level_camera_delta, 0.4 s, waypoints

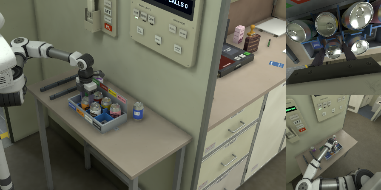R -235 1071 1516, -1 100 1, 68 1 -73, 57. Base. Camera 1152, 2 56 83, 100 -4 0

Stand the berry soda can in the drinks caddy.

R513440499500500500515
